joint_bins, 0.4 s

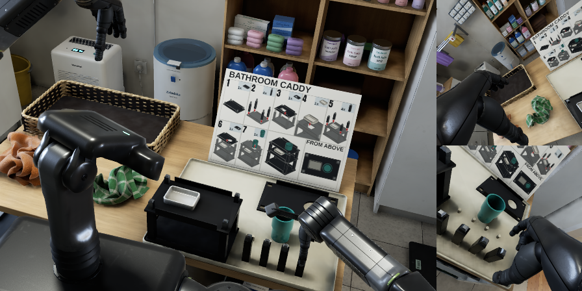R joints 87 80 -92 123 55 -61 56, 432 -343 107, 0 0 -100, 100 -6 0, 53, tips 16 0 124, 15 93 125, 6 43 74, -9 40 66, -21 39 60. L joints 129 28 -74 73 85 -105 45, 489 152 524, 0 0 -100, -100 0 0, 96, tips 15 12 123, 21 -106 124, 4 -106 125, -13 -107 122, -28 -104 102. Torso joints 309. Base. Camera -421 -273 996, 79 15 -59, 23 -97 6

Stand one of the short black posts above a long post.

116 125 123 125 112 138 137 68 128 139 128 128 116 128 128 128 128 128 128 128 128 128 128 128 128 128 128 128 128 128 255 128 128 128 128 128 128 128 128 128 128 128 128 128 128 128 128 128 128 128
